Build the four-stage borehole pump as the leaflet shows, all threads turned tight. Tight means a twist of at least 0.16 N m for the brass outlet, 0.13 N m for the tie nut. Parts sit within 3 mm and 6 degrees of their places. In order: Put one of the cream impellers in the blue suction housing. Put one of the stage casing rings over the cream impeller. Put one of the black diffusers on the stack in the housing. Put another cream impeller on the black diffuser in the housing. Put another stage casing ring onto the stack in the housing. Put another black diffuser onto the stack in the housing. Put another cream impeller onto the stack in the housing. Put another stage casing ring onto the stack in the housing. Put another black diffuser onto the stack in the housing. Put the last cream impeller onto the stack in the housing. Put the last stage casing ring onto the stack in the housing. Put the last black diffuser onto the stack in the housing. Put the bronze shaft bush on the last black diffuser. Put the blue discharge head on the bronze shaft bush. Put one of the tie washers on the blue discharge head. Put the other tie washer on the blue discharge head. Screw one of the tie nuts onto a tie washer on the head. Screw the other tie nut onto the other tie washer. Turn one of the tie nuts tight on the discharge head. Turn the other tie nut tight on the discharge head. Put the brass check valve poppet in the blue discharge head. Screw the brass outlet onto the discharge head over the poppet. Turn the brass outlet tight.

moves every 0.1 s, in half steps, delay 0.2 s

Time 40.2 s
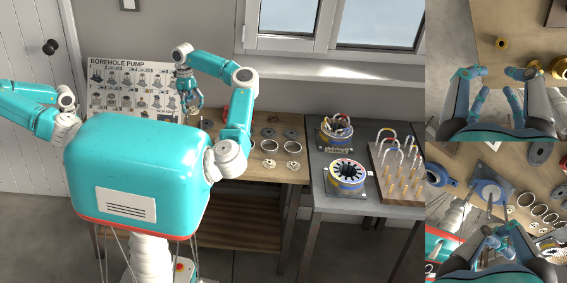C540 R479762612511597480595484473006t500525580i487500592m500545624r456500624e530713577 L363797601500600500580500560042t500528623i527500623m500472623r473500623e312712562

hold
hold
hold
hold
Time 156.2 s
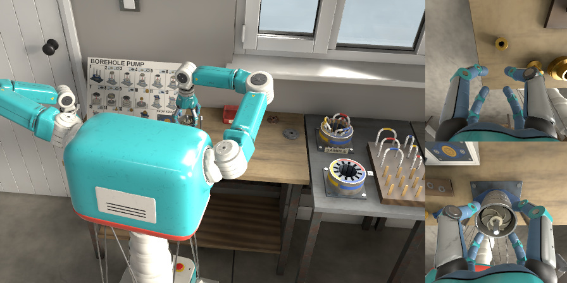C540 R480774605500600500563500422073t500457623i543500623m500543623r457500623e544713573 L363798602500600500579500561042t500528623i527500623m500472623r473500623e312713562

R605480520500430500500t500484500
R615504521502434499500t500491500
R618520524502438499500
R620526524500440500500e563522458
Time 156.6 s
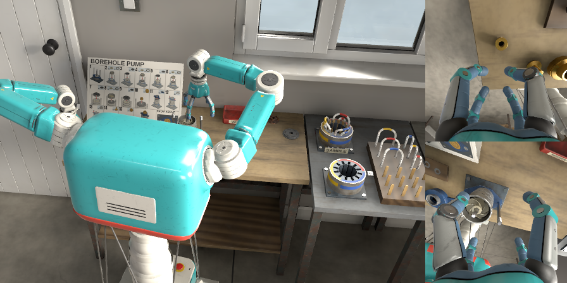C540 R494762608500600500587500450119t500434623i566500624m500566623r434500624e554711568 L363798602500600500579500561042t500528623i527500623m500472623r473500623e312713562

R618528522502442499500
R616532523502442499500
R616536523501444498500
R616536523501444498500
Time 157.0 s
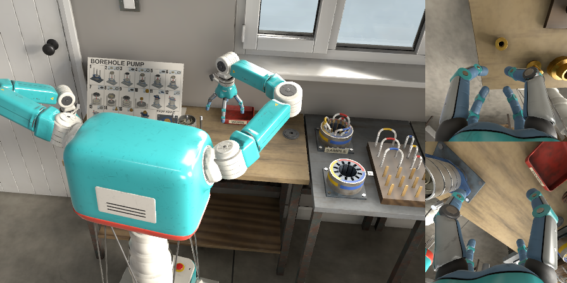C540 R517767613500600500599500488126t500431623i570500623m500570623r430500623e568717559 L363798602500600500579500561042t500528623i527500623m500472623r473500623e312712562

R614538523502444499500
R614542523502444499500
R611546522501444498500
R610548522501442498500
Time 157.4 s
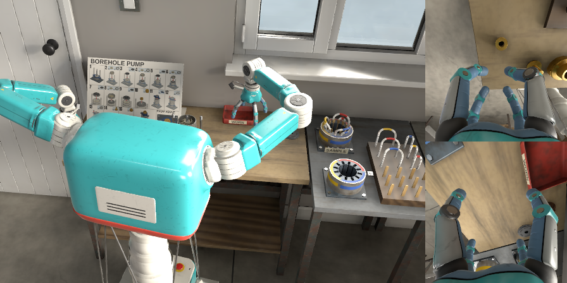C540 R543776619500600500596500530126t500431623i570500623m500570623r430500623e576723553 L363798602500600500579500561042t500528623i527500623m500472623r473500623e312712562

R607552521501440498500
R598556519501440498500
R576554515501444498500
R548546510501454498500
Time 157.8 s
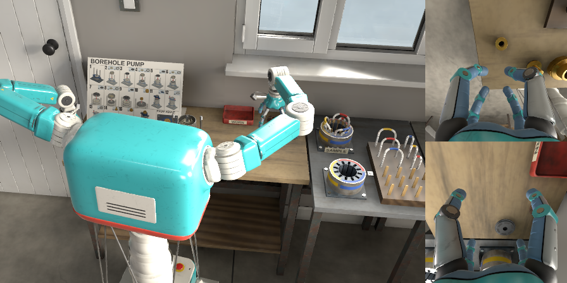C540 R570788624499600500571500571126t500431623i570500623m500570623r430500623e577730552 L363798601500600500579500561042t500528623i527500623m500472623r473500623e312712562

R524526504500472500500
R506506500500490500500
hold
hold
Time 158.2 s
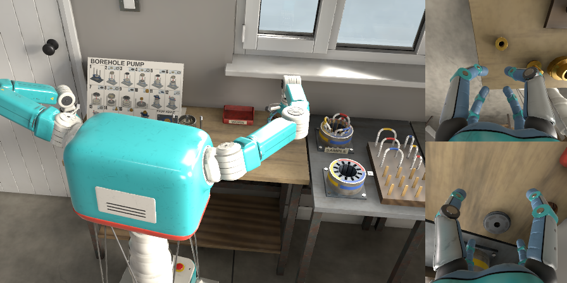C540 R582798627499600500544501590126t500431623i570500623m500570623r430500623e575736555 L363798602500600500579500561042t500528623i527500623m500472623r473500623e312712562

hold
hold
hold
R500516500 L512490530499498498500
R499538502 L523486562
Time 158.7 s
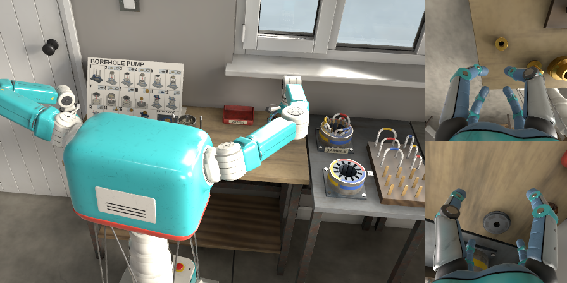C540 R582798627500600500544500590126t500431623i570500623m500570623r430500623e575736555 L363798602500600500579500561042t500528623i527500623m500472623r473500623e312712562

R499548502 L525496570500498500500
R500540500 L520506559502498499500
R499530498502500499500 L511506532502498499500
R499520498
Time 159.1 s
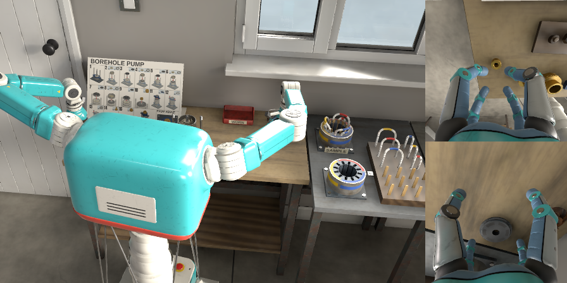C540 R582807627500600500544500590126t500431623i570500623m500570623r430500623e574740556 L368797614500600500578500562042t500528623i527500623m500472623r473500623e315714571

R499508498
hold
hold
hold
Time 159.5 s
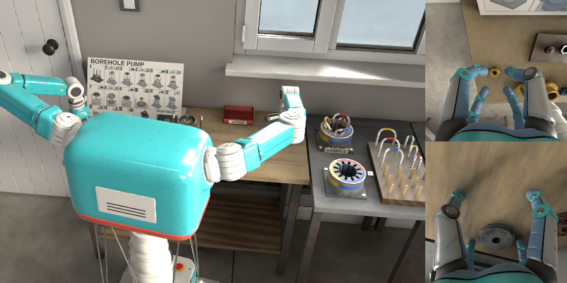C540 R582811627500600500544500590126t500431623i570500623m500570623r430500623e573743556 L368798616501600500578499563042t500528623i527500623m500472623r473500623e317715575

hold
Rm500493501r507500501
Rm500485503r514500503
Rm500485503r514500503
Rm500487502r517500503
Rm500491500r517500502
Rm500490500r517500502
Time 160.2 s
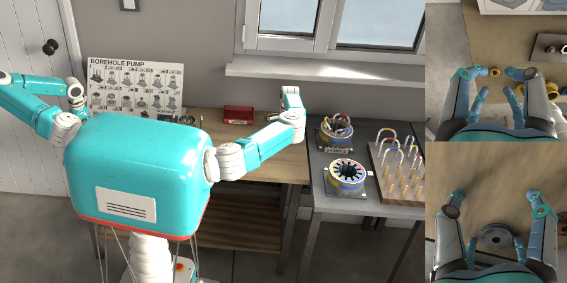C540 R582810627500600500544500590115t500431623i570500623m500559625r437500625e573742556 L368798616501600500578499563042t500528623i527500623m500472623r473500623e317715574

Rm500488500r517500502
Rm500484501
Rm500483501
Rm500484500
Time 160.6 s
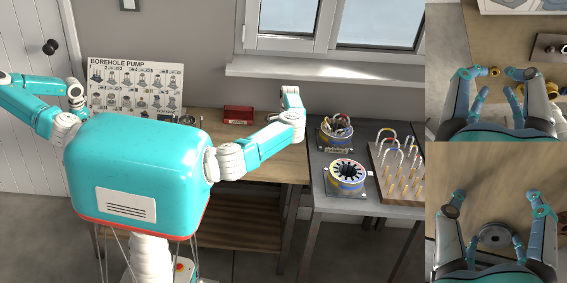C540 R582810627501600500544500590111t500431623i570500623m500555625r440500625e573742556 L368798616501600500578499563042t500528623i527500623m500472623r473500623e317715574

Rm500486500r518500502
Rm500487500r516500502
R498496499500502500500m499488500 L499502498
R491470498500510500500 L494524491
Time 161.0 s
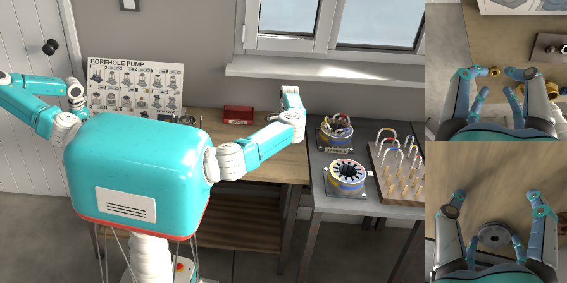C540 R582810627500600500544500590108t500431623i570500623m500553626r439500625e573742556 L368798616501600500578499563042t500528623i527500623m500472623r473500623e317715574

R476438496501520502500 L490548486499500502500
R442422491501532502500r512500501 L491552488
R411422487501542502500m500489500 L497540495
R397426486498544501500r506500500 L499520498
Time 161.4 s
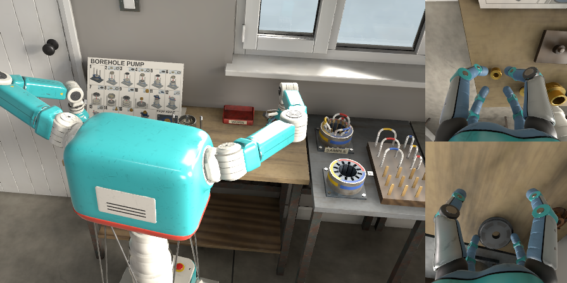C540 R580804627500600500550500586107t500431623i570500623m500551626r443500626e575739555 L367803615500600500578500562042t500528623i527500623m500472623r473500623e317717575

R393432485498542501500e495458503
R390436484499540502500
R390436484499540502500
R389438486499540502500 Li501500500
